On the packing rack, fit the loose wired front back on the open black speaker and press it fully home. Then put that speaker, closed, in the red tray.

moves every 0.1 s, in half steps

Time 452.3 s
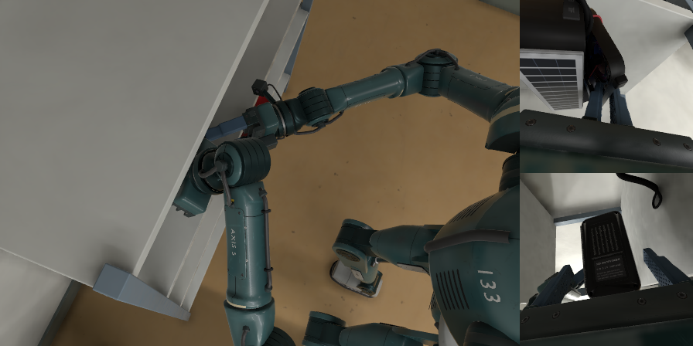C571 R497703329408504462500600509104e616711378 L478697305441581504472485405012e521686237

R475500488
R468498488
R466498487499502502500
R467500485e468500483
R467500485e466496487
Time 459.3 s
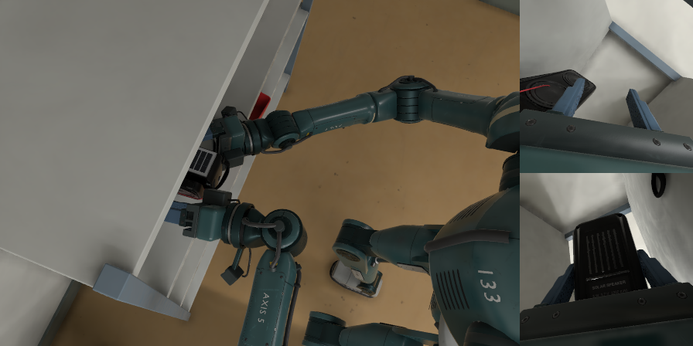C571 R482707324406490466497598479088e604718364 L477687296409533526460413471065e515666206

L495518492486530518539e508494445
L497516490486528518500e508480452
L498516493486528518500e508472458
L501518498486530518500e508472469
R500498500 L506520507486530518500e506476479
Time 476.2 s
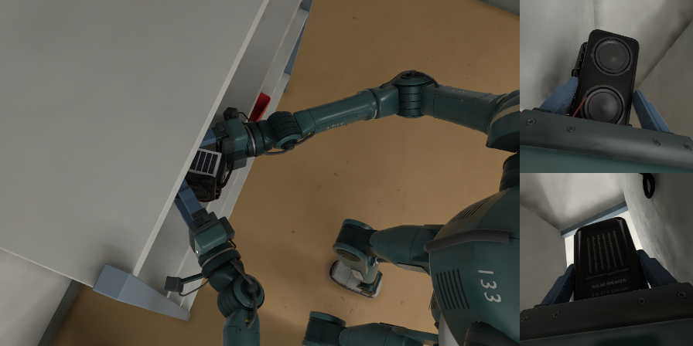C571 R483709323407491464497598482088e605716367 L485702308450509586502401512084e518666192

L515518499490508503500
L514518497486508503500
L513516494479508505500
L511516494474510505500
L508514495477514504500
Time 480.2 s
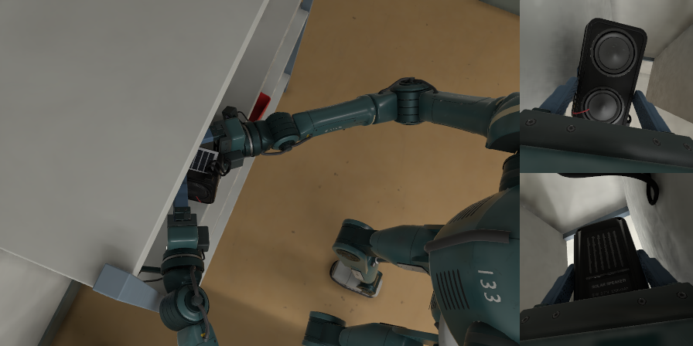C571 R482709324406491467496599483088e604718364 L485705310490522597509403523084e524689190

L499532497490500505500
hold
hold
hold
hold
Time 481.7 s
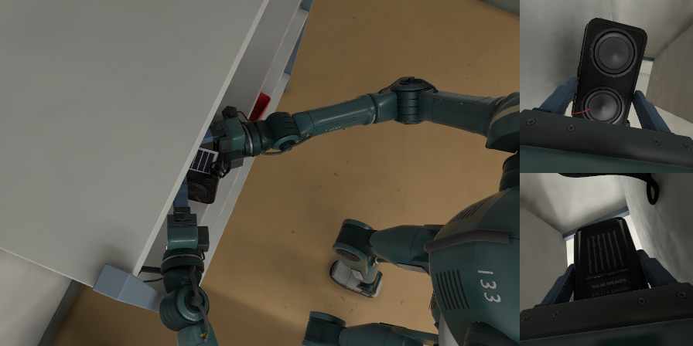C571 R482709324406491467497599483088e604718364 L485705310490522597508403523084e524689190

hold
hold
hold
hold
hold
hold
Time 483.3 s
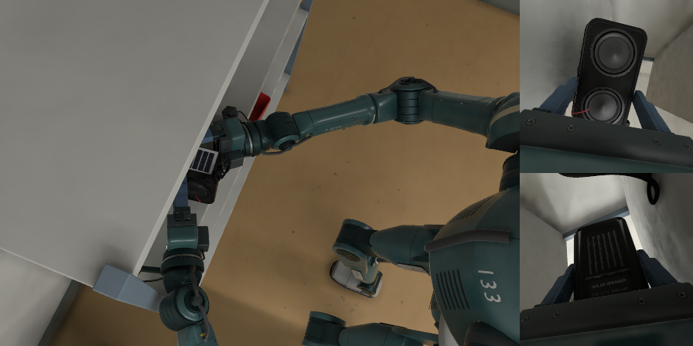C571 R482709324406491467497599483088e604718364 L485705310490522597508403523084e524689190

hold
hold
hold
hold
hold
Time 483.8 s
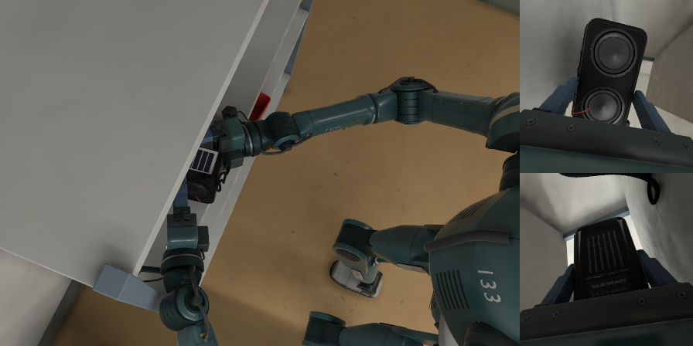C571 R482709324406491467497599483088e604718364 L485705310490522597508403523084e524689190

hold
hold
hold
hold
hold
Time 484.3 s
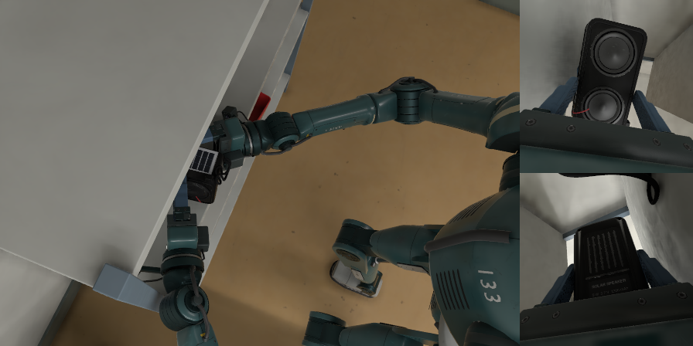C571 R482709324406491467497599483088e604718364 L485705310490522597508403523084e524689190

hold
hold
L501526498
L503522497490500503500
L504520495493502502500
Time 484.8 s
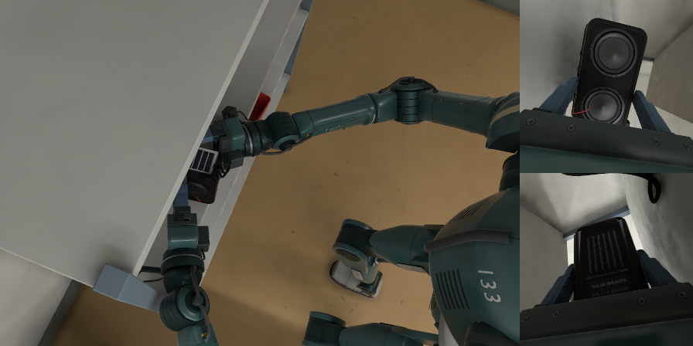C571 R482708324406491467497598483088e604718364 L485704310490523597508403523084e524688189

L504520495494504500500
L502520494496508499500
L500522494501514498500
L497526492501516496500
L485536490500512496500
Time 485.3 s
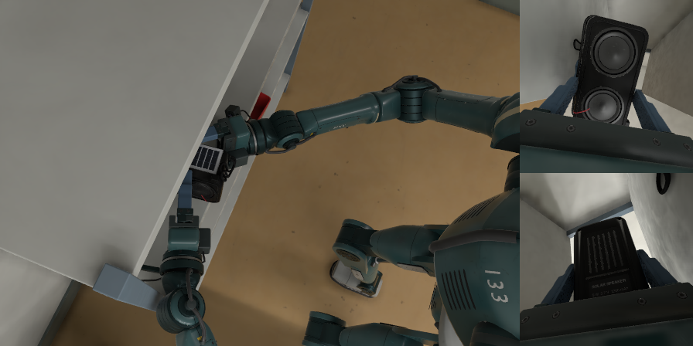C571 R484705324407489466495598481088e604717365 L488701309497519598509402519084e526692191

R485512501499500497500 L485512501501500498500
L485510501
hold
L483516500
hold
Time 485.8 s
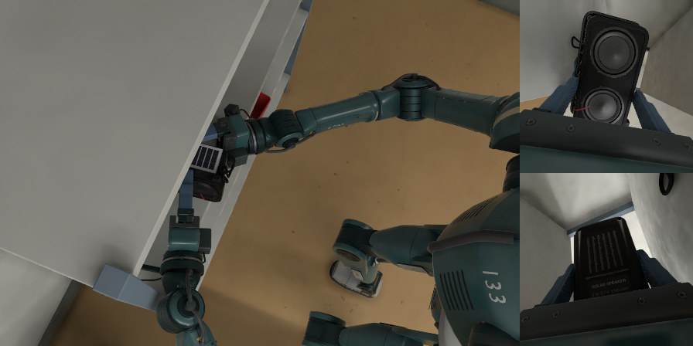C571 R483705324407488466494598482088e604717365 L488701309498517599508402517084e526693191

hold
hold
hold
hold
hold
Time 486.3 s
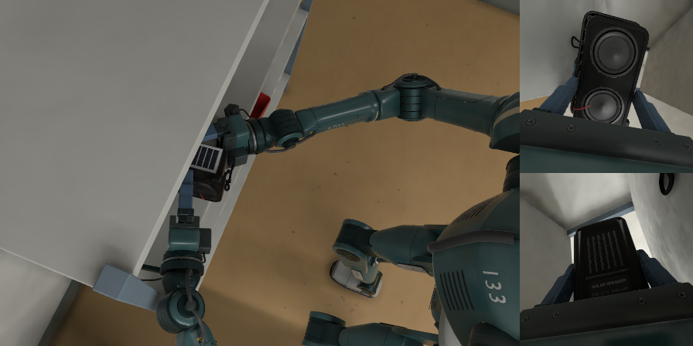C571 R483705324407488466495598482088e604717366 L488701309498517599508402517084e526693191

hold
hold
R492512499 L487516501
R496512499 L489514500
R504510501 L497512501
R510506502 L506510502
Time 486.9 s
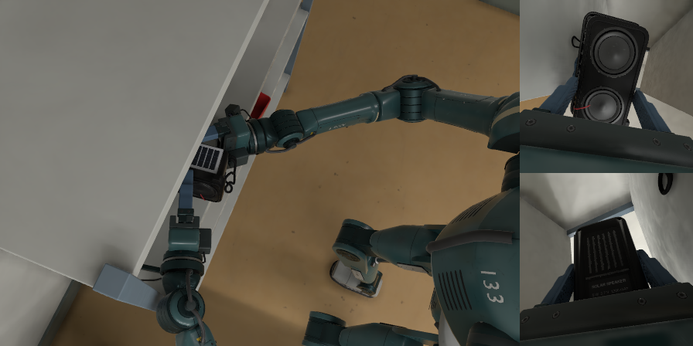C571 R484705324407489466495598482088e605718365 L488701309499517598507402517084e526692190

R516502504 L514504503
R523494502 L520496504
R522494504 L518496503
R518496503 L514498503
R520494504 L516498504
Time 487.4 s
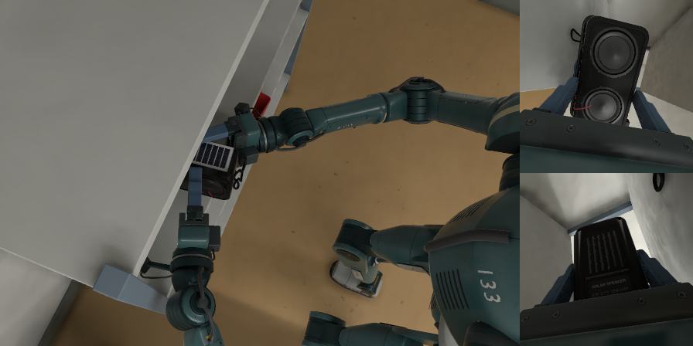C571 R489705325407490466496598482088e610720365 L493700310498518598507402518084e526691189

R520494504498500499500 L514498503
R514494501 L510500502
R509496499 L504500501
hold
R504498500
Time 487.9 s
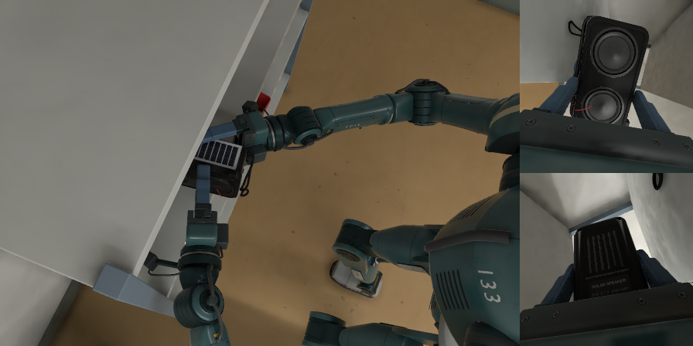C571 R492704325406490467496598482088e614721365 L495699311498518598507402518084e525689188

R503498499
hold
hold
hold
hold
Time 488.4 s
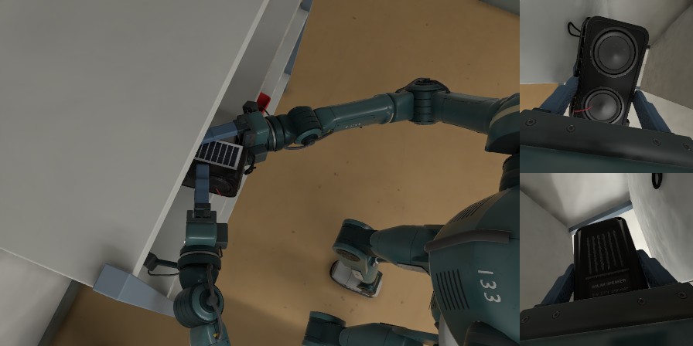C571 R492704325407490466496598482088e614721365 L495699311498517598507402518084e525689188

hold
hold
hold
hold
hold
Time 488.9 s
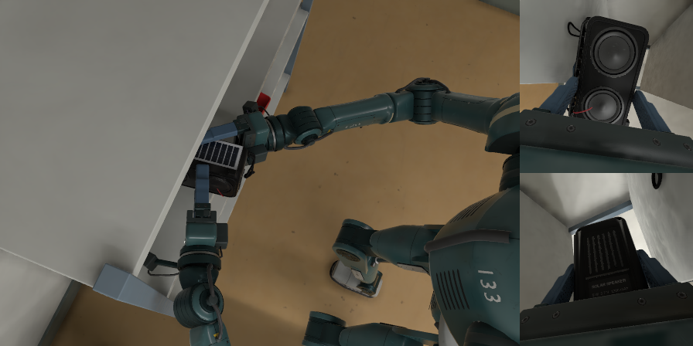C571 R492704325407490466496598482088e614721365 L495699311498517598507402517084e525689188

hold
hold
hold
hold
hold
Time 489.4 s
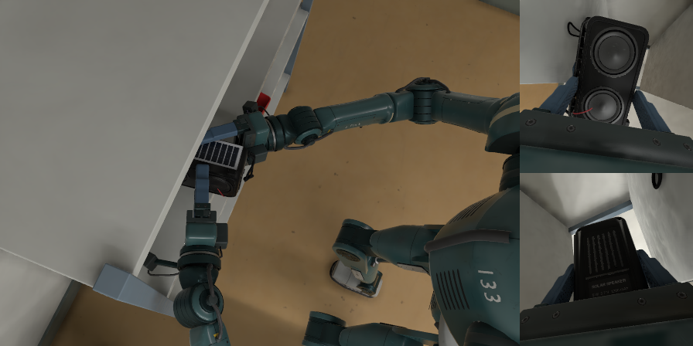C571 R492704325407490466496598482088e614721366 L495699311498517598507402517084e525689188

hold
hold
hold
hold
hold
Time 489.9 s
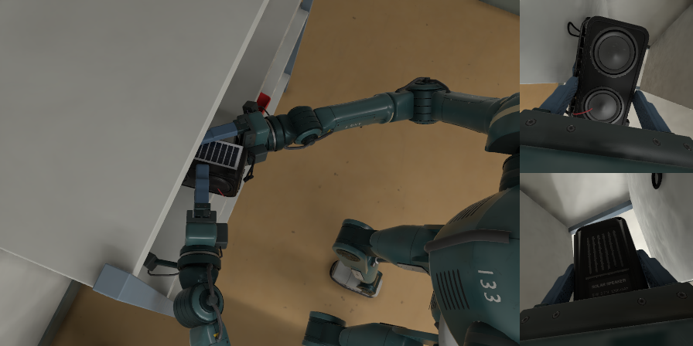C571 R492704325407490466496598482088e614721366 L495699311498517598507402517084e525689188

hold
hold
hold
hold
hold
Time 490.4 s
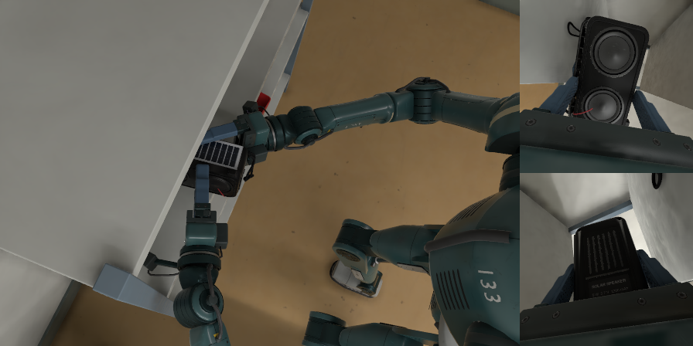C571 R492704325407490466496598482088e614721366 L495699311498517598507402517084e525689188

hold
hold
hold
hold
hold
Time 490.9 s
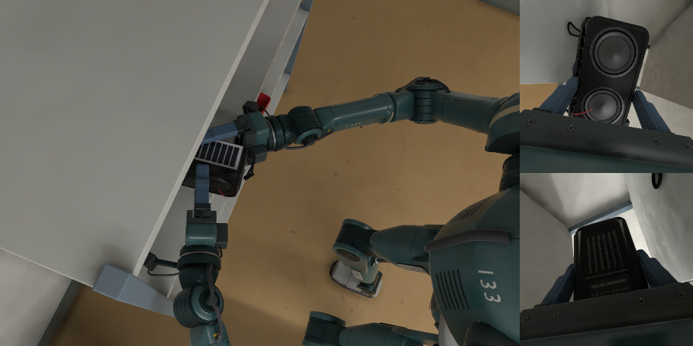C571 R492704325407490466496598483088e614721366 L495699311498517598507402517084e525689188

hold
hold
hold
L499506497495500502500
L500506496492500503500
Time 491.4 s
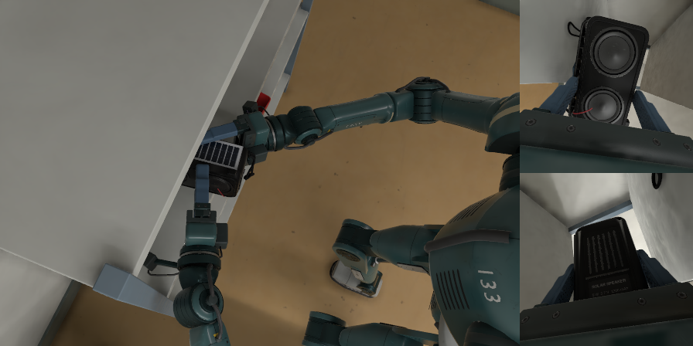C571 R492704325407490466496598483088e614721366 L495699311498518598506402518084e525689188

L498506493492500505500
L499508491490500505500
L497512492490500505500
L497514492
L498518493494502504500
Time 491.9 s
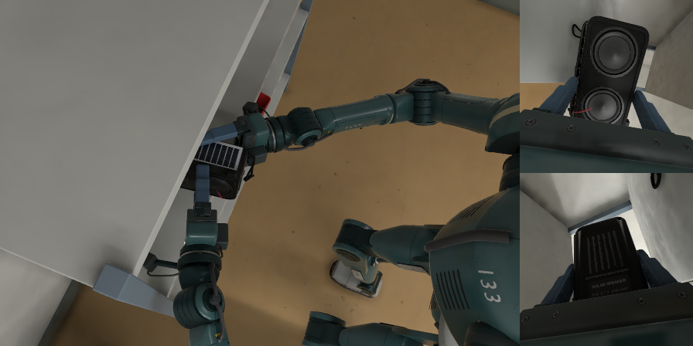C571 R492704325406490466496598483088e614721365 L495699311497523597508403523084e524685187

L498518493
L497520492
L497522492
L497522492
L498520493
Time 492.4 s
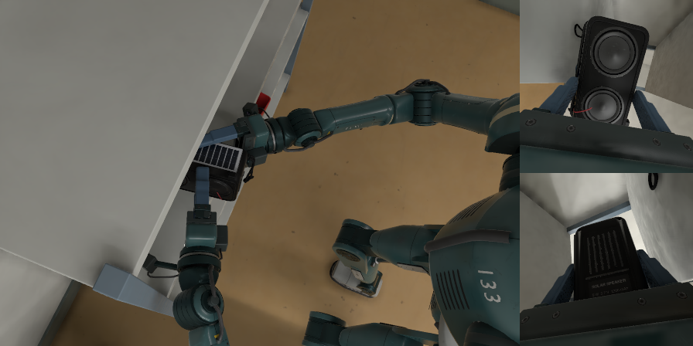C571 R492705325406490466496599484088e614721365 L495701310498522598507403522084e525687187

hold
hold
hold
hold
hold
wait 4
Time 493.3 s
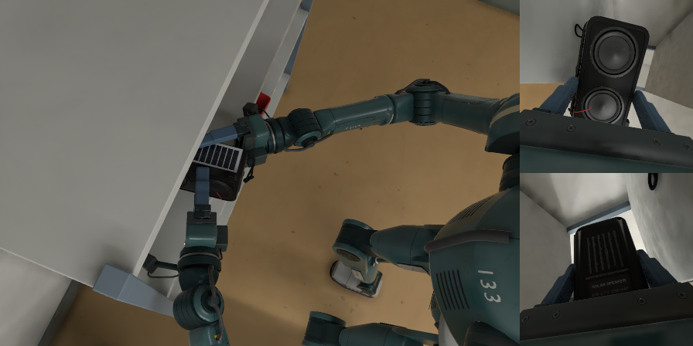C571 R492705325406490466496599484088e614721365 L495701310498522598507403522084e525687187

hold
hold
hold
hold
hold
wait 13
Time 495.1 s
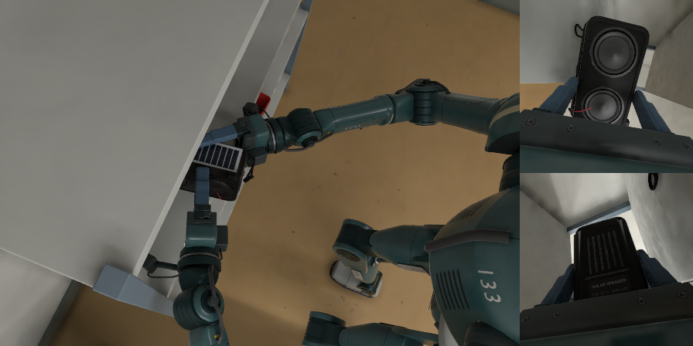C571 R492705325406490466496599484088e614721365 L495701310498522598507403522084e525687187

hold
hold
hold
hold
hold
hold
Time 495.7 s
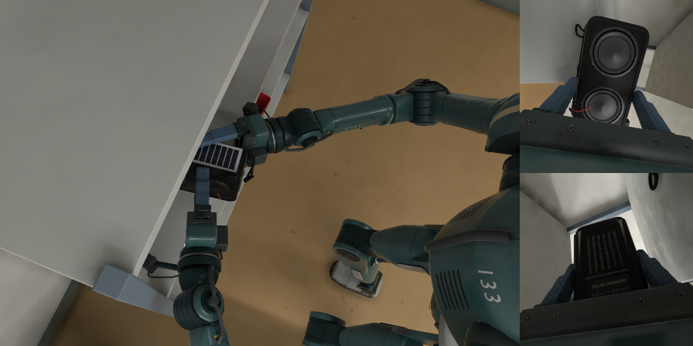C571 R492705325406490466496599484088e614721365 L495701310498522598507403522084e525687187

hold
hold
hold
hold
hold
hold
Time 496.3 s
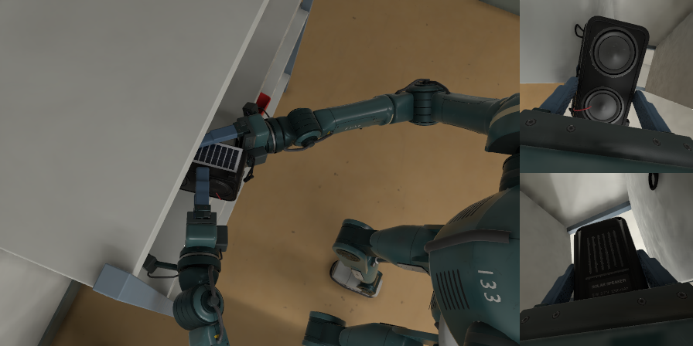C571 R492705325406490466496599484088e614721365 L495701310498522598507403522084e525687187

hold
hold
hold
hold
hold
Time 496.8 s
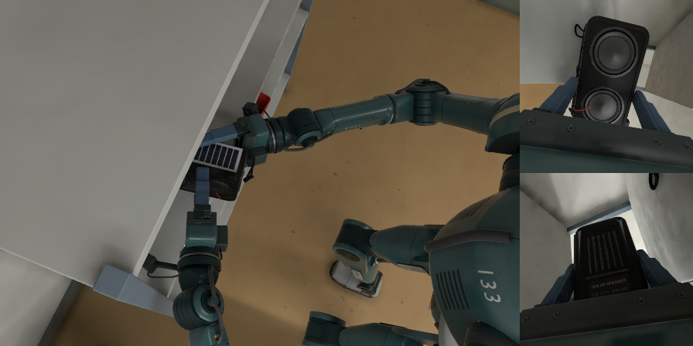C571 R492705325406490466496599484088e614721365 L495701310498522598507403522084e525687187

L498520493
L498522493
L497524490
L497524490493500506500
L495526490
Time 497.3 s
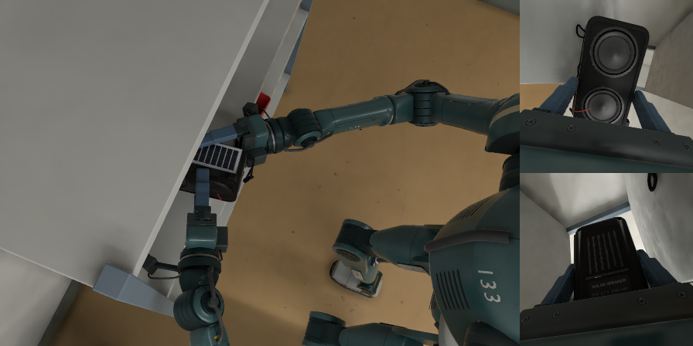C571 R492706325406491466496599485088e614722365 L495702310498521598507403521084e525688187

L497528490
L497526490493502508500
L499526491
hold
hold
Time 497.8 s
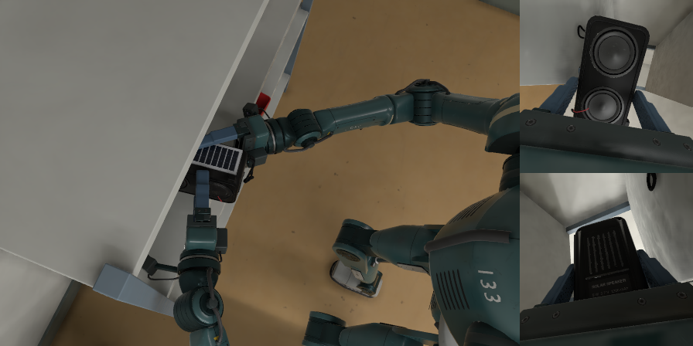C571 R492706324406491466496599485088e614721365 L495703310498521598508403521084e526689187

hold
hold
hold
hold
hold
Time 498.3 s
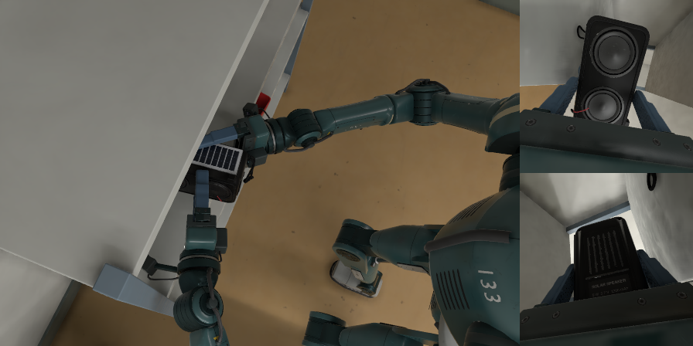C571 R492706325406491466496599485088e614721365 L495702310497521598508403521084e526689187

hold
hold
hold
hold
L497524490
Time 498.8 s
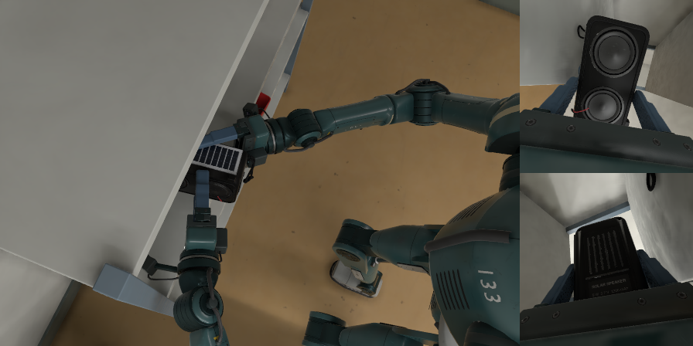C571 R492706325406491466496599485088e614721365 L495703310498521598508403521084e526689187

L497526490
L497528490
L499530491
L498530493493500506500
L498530493495500507500
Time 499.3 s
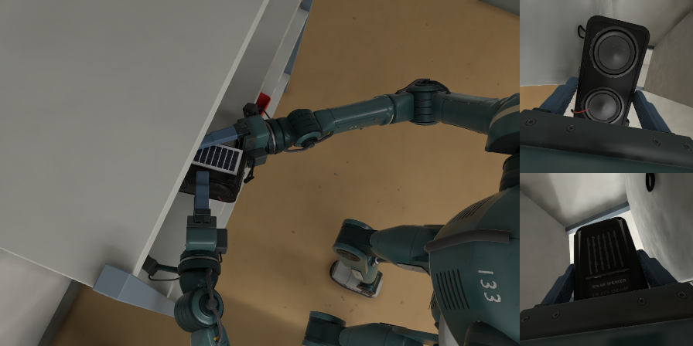C571 R493706324407491466496599485088e614721365 L495704310498519598507402519084e526691187

L498530493495502507500
L498528495495502507500
hold
hold
hold
